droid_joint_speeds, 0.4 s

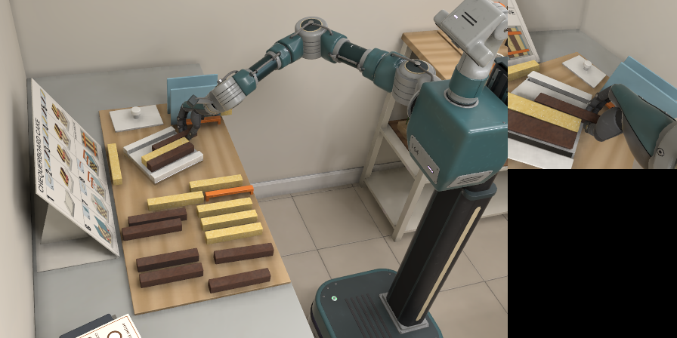R joints 82 64 -96 91 45 -74 115, 609 -415 56, 25 8 -96, 33 -94 1, 17, tips 15 29 124, 23 60 125, 6 62 124, -10 43 56, -22 42 51. Torso joints 637. Base. Camera 907 832 1128, -29 -67 -68, -95 31 10

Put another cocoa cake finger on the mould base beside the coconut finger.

[-0.01, 0.00, 0.00, 0.00, -0.01, 0.01, 0.01, 0.98, 0.000, 0.000, 0.000, 0.000, 0.000, 0.000, 0.000, 0.000, 0.000, 0.000, 0.000, 0.000, 0.000, 0.000, 0.000, 0.000, 0.000, 0.000, 0.000]
